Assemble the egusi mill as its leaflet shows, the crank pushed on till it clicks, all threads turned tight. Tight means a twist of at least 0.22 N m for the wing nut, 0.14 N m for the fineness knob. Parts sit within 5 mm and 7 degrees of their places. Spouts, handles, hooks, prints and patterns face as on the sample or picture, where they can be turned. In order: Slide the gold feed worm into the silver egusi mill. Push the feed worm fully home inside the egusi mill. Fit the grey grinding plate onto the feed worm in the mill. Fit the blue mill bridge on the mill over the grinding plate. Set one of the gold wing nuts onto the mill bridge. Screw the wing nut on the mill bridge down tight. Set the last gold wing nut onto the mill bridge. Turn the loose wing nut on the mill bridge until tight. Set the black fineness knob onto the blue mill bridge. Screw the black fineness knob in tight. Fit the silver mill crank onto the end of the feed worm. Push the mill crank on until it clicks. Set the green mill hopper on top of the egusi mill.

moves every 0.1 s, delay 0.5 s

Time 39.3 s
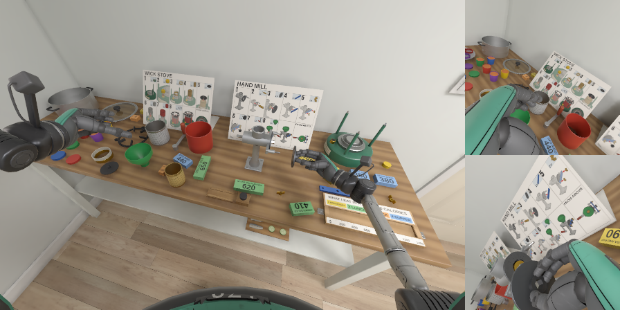C546 R561623364403503526526516595018t515530624i523563625m505563625r490542556l478541551e582599249 L422572344558558558571500429096t515512623i521394624m504394625r487393622l472396602e383576225 E500546

R500500501 B521489497
B528486497
B529486497
B524488498
B513493499
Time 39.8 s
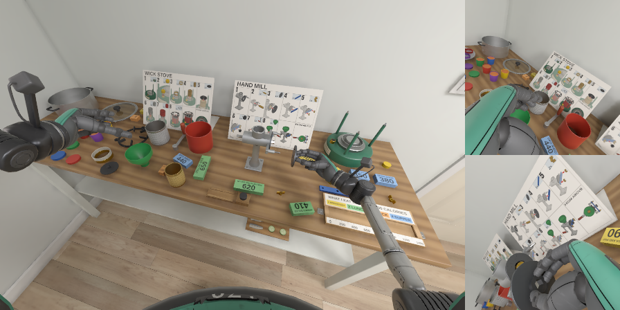C546 R561622364404500527526516595018t515530624i523563625m505563625r490542556l478541551e581600249 L422572345558557558571500429096t515512623i521394624m504394625r487393622l472396602e383576225 E500546

hold
hold
hold
hold
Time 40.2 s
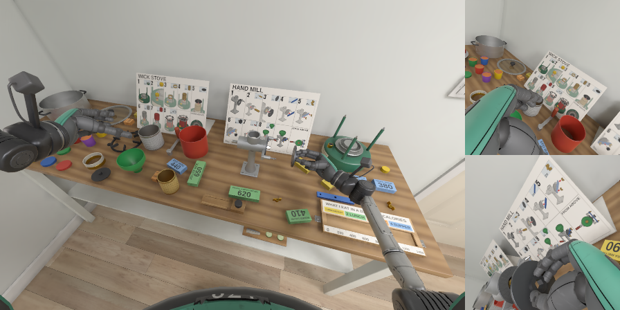C546 R561622364404500527526516595018t515530624i523563625m505563625r490542556l478541551e580600249 L422572344558558558571500429096t515512623i521394624m504394625r487393622l472396602e382576225 E500546

hold
hold
hold
hold
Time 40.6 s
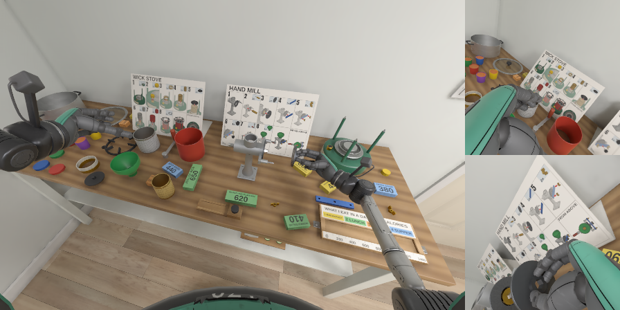C546 R560623364404500526526516595018t515530624i523563625m505563625r490542556l478541551e580600248 L422572344558558558571500429096t515512623i521394624m504394625r487393622l472396602e382576224 E500546

hold
hold
R496499501500499500500
R492499502
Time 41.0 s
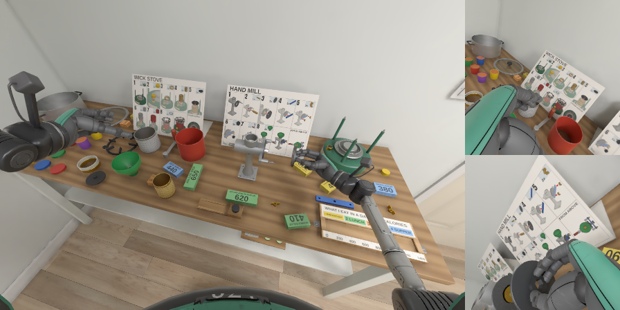C546 R561622364404500527526516595018t515530624i523563625m505563625r490542556l478541551e580600248 L422572344558558558571500429096t515512623i521394624m504394625r487393622l472396602e382576224 E500546

R485499506500499500500
R481499508500499500500
R482498509
R488499507
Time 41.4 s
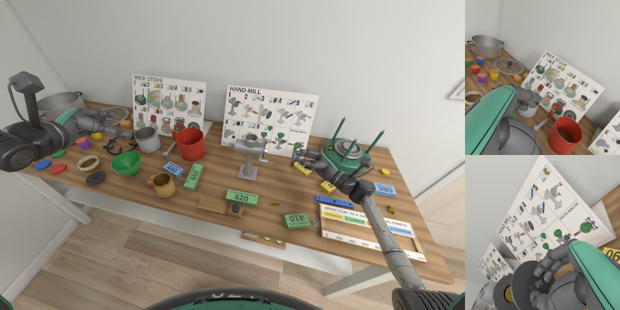C546 R561622365404500526526516595018t515530624i523563625m505563625r490542556l478541551e581600249 L422572345558557558571500429096t515512623i521394624m504394625r487393622l472396602e383576225 E500546

R494500504
hold
R500499500
hold
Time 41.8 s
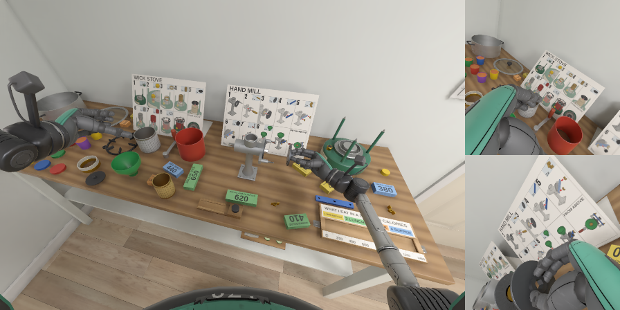C546 R555622366403500525525516596018t515530624i523563625m505563625r490542556l478541551e578600250 L422572344558558558571500429096t515512623i521394624m504394625r487393622l472396602e382576225 E500546

hold
hold
hold
hold
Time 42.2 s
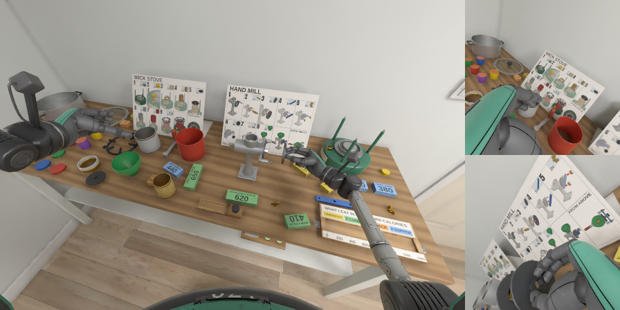C546 R552622368403500525525516596018t515530624i523563625m505563625r490542556l478541551e577600252 L422572344558557558571500429096t515512623i521394624m504394625r487393622l472396602e383576225 E500546

R500499500
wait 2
R492501501501500502500
R484502503501500504500
R476502505501500504500
R474500506
R476500505
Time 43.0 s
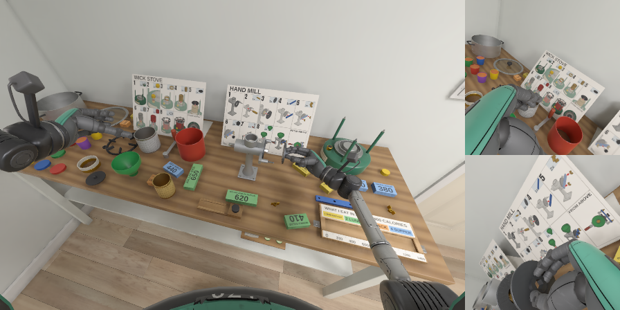C546 R552622368403500525525516596018t515530624i523563625m505563625r490542556l478541551e577600252 L422572344558558558571500429096t515512623i521394624m504394625r487393622l472396602e383576225 E500546

R482499504
R490499502
R496499501
hold
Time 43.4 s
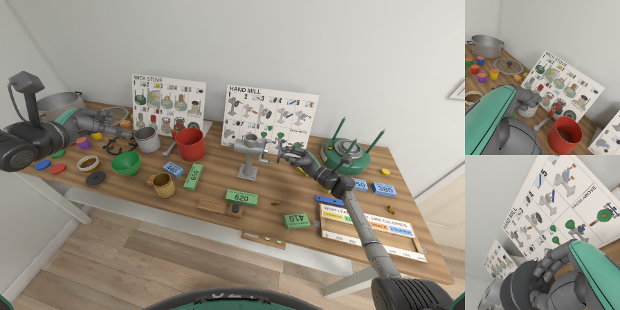C546 R547622369403496525524516596018t515530624i523563625m505563625r490542556l478541551e573601254 L422572345558558558571500429096t515512623i521394624m504394625r487393622l472396602e383576225 E500546

hold
hold
R499499500
R497499501
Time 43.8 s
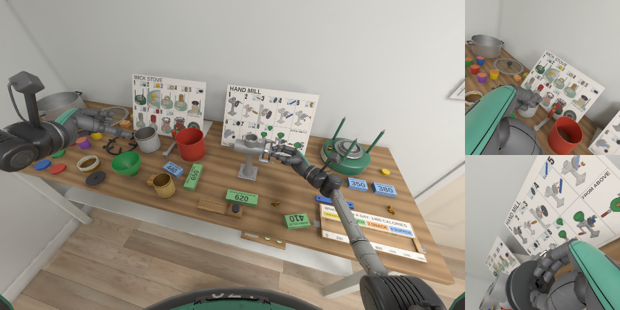C546 R540623371403496525524516596018t515530624i523563625m505563625r490542556l478541551e570601255 L422572344558557558571500429096t515512623i521394624m504394625r487393622l472396602e383576225 E500546

R495499501
R494500501500500501500
R493500501
R493499502
R494499502
R494499501
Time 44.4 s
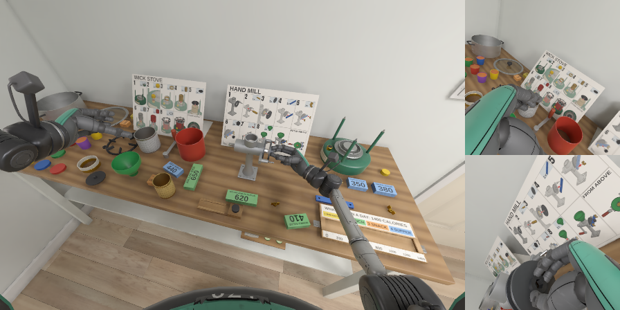C546 R539623371403496525524516596018t515530624i523563625m505563625r490542556l478541551e570601255 L422572344558557558571500429096t515512623i521394624m504394625r487393622l472396602e383576225 E500546

R496499501
Rt504521493i498488496r500501500
R498499500
hold
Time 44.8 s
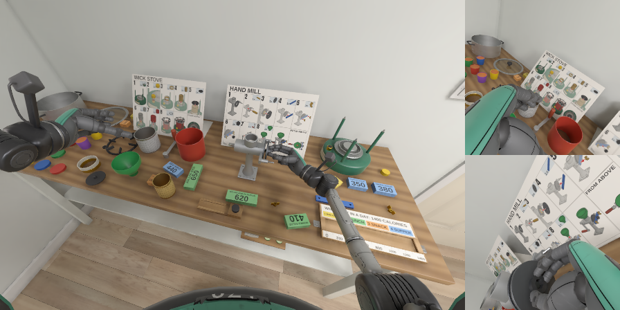C546 R536623372403495525524516596018t515530624i523563625m505563625r490542556l478541551e568602255 L422572344558558558571500429096t515512623i521394624m504394625r487393622l472396602e383576225 E500546

R498499500500499500500
hold
hold
R498500500t502516495i499491497m501493497
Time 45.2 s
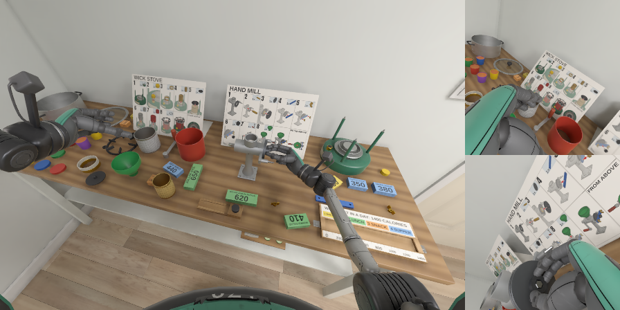C546 R535623373403495525524516596018t515530624i523563625m505563625r490542556l478541551e567602256 L422572345558558558571500429096t515512623i521394624m504394625r487393622l472396602e383576225 E500546

Rt501506498i500497499m500498499
Rt500499500i500501500m500501500
Rt500499500i500502500
Rt500499500i500502500m500502500
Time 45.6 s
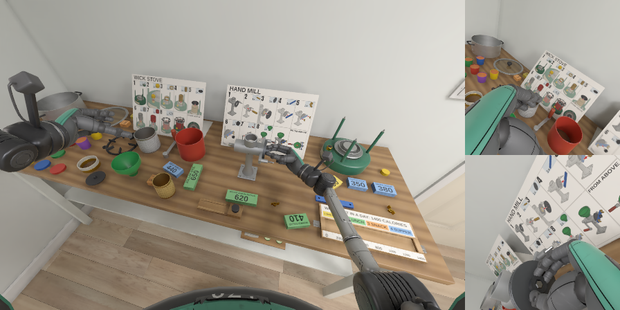C546 R535623373403495525524516596018t516529624i523563625m505563624r490543556l478541551e567601256 L422572345558558558571500429096t515512623i521394624m504394625r487393622l472396602e382576225 E500546

Rt500498500i500503500m500503500
Rt500495500i500507501m500507501r500499501l500499501
Rt500492500i500510501m500510501r500498504l501498503
Rt500492500i500511501m501511502l501498505
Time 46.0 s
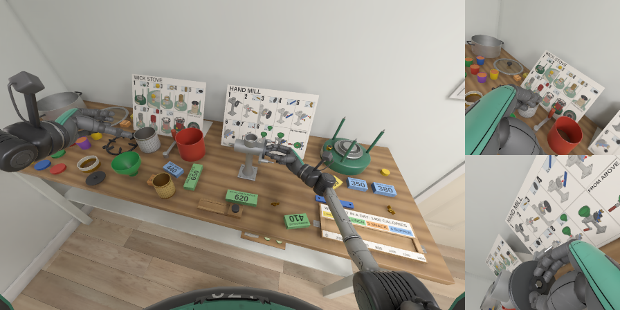C546 R535623373403495524523516596021t515527624i523564625m505563624r490543556l478541551e567601256 L422572345558558558571500429096t515512623i521394624m504394625r487393622l472396602e383576225 E500546

Rt500497500i500510500m501510501r500499507
Ri500507500m501508501
Rt500501500i501504500r500500504l500500502
R498500500t500501500m501505502r500500502
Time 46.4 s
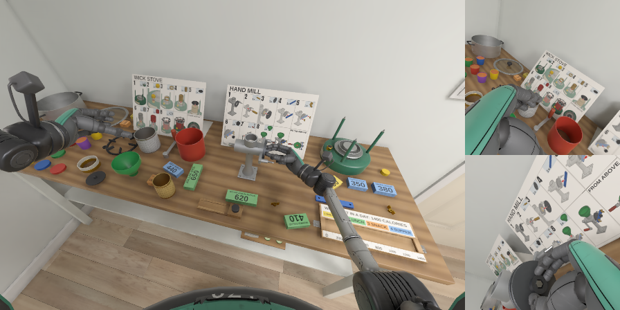C546 R535623373403495524523516596028t515524624i523567625m505567624r490542557l478541551e567601256 L422572345558557558571500429096t515512623i521394624m504394625r487393622l472396602e383576225 E500546

Ri501500500m501504502r500500502l500500502
Ri500499500m501503502
Ri500496500l500500502
Ri500495500
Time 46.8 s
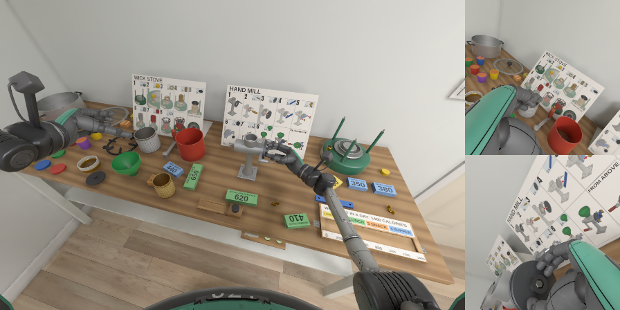C546 R535623373403495525523516596042t515519624i523578625m506575624r490540564l479539556e567601256 L422572345558557558571500429096t515512623i521394624m504394625r487393622l472396602e382576225 E500546

Rm500502502
R501499500
R507500498
R516500496m500502501
R526501493m500498499
R533500491m500497499
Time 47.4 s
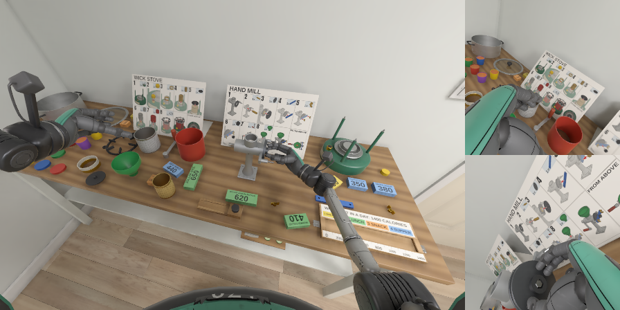C546 R535623372403495525524516596040t515520624i524575625m507575625r490540566l478539559e567602256 L422572345558558558571500429096t515512623i521394624m504394625r487393622l472396602e382576225 E500546

R535501490
R530500492m500498499
R522500495e512497498
R512500497e508498499
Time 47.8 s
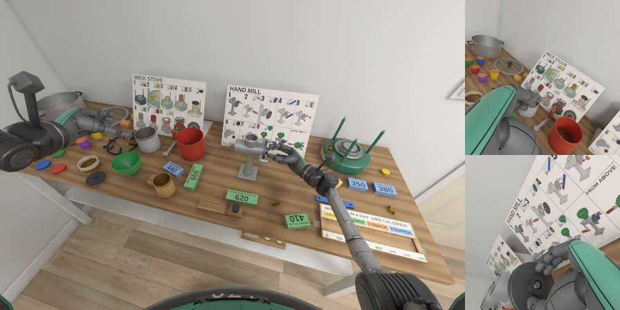C546 R537623372403495524523516596040t515520624i524573625m507577627r490540566l478539559e569601256 L422572345558557558571500429096t515512623i521394624m504394625r487393622l472396602e383576225 E500546

R506500498e504499499
Re501500500
hold
R499500500
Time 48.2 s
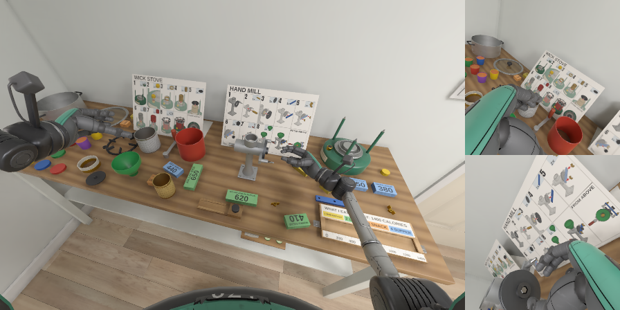C546 R549623369403495524523516596039t515520624i524573625m507574626r490540566l478539559e574601254 L422572345558557558571500429096t515512623i521394624m504394625r487393622l472396602e383576225 E500546

hold
hold
hold
R499500501
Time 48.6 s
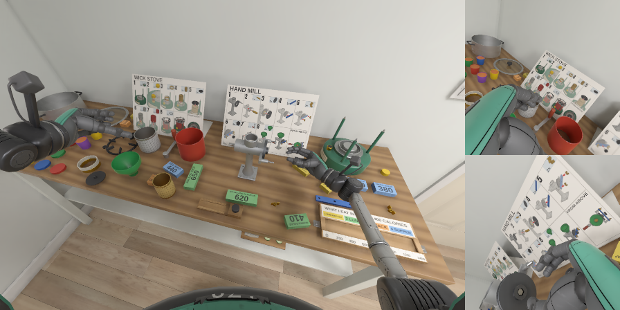C546 R554623367403495524523516596038t515520624i524573625m507573625r490540566l478539559e576600253 L422572345558557558571500429096t515512623i521394624m504394625r487393622l472396602e383576225 E500546

hold
R500500500
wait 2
Rt500499500i500502500
Rt500492501i498510502m499492496
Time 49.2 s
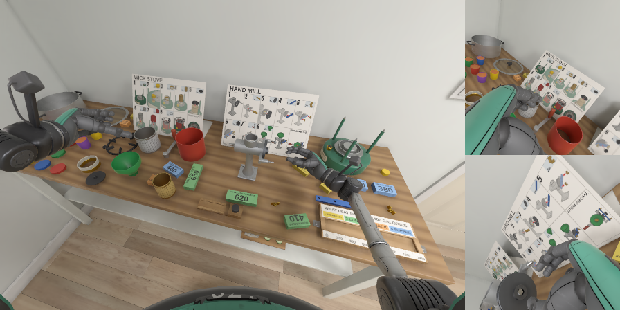C546 R554623368403495524523516596038t515520624i524573625m507573625r490540566l478539559e576600253 L422572345558557558571500429096t515512623i521394624m504394625r487393622l472396602e383576225 E500546

Rt499481501i495521501m498478480
Rt500473500i495527499m499472461
Rt500476498i494522497m501481456
Ri495512497m501493472
hold
Rt500498499m500500497
hold
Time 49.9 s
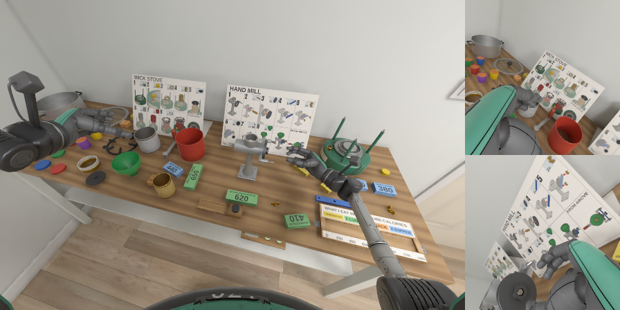C546 R554623368403495524523516596046t515512625i522584627m505563619r490540566l478539559e576600253 L422572345558557558571500429096t515512623i521394624m504394625r487393622l472396602e383576225 E500546

R501501499500500499500t500509501i500495501
R503502497498501496500t500515502i500489502
R506503494496502492500t501515498i500488501
R509504491495502488500t500513492i500486495
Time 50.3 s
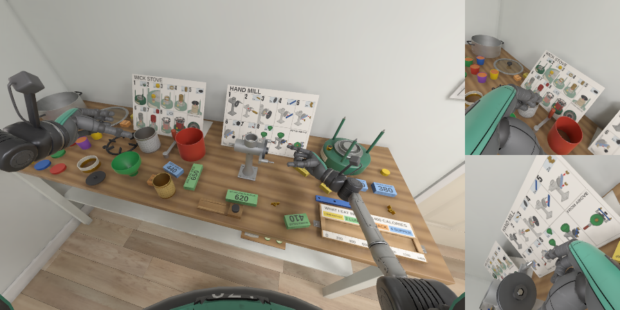C546 R554623368403495524523516596070t515489623i516605624m506544577r490540566l478539559e576600253 L422572345558557558571500429096t515512623i521394624m504394625r487393622l472396602e383576225 E500546

R510505489494502486500t500511486i500488490
R511506488493502484500t501510485i501488483
R511506488493503483500t501510489i501490487
R511506488493503483500t501505495i501491493
